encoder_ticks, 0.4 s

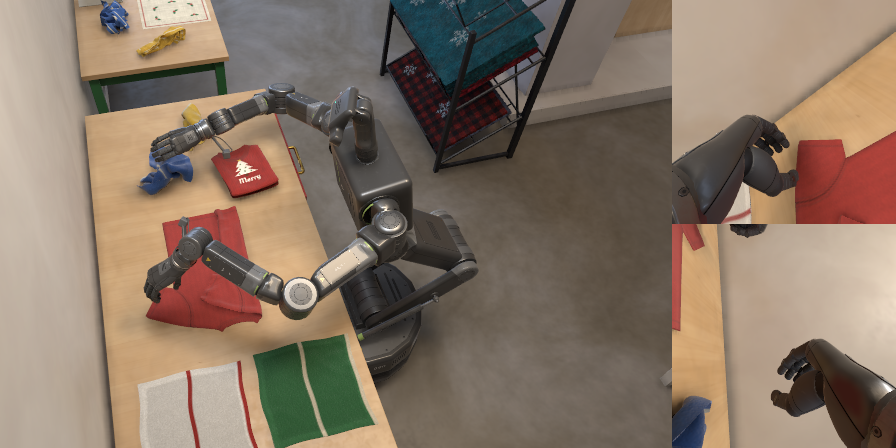R joints 55 64 -37 112 33 -33 -3, 635 -310 964, 82 -22 -53, 51 72 48, 24, tips 15 27 125, 21 66 125, 4 67 125, -12 67 122, -27 69 109. L joints 95 27 -71 73 55 -78 44, 691 149 901, 0 0 -100, -100 0 0, 36, tips 15 -22 124, 21 -72 126, 4 -72 126, -13 -73 121, -28 -75 109. Torso joints 174. Base. Camera 594 1142 2383, -23 -58 -78, -95 30 6
2678,2773,1630,3322,2427,1668,2009,24,15,27,125,21,66,125,4,67,125,-12,67,122,-27,69,109,3130,2354,1240,2880,2673,1165,2546,36,15,-22,124,21,-72,126,4,-72,126,-13,-73,121,-28,-75,109,174,0,0,2048

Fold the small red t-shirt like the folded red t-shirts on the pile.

2851,2607,1511,3207,2526,1377,2267,24,15,27,125,21,67,125,4,67,125,-12,67,122,-27,69,109,3130,2355,1240,2882,2673,1165,2547,36,15,-21,124,21,-72,126,4,-72,125,-13,-73,121,-27,-75,109,175,0,0,2048
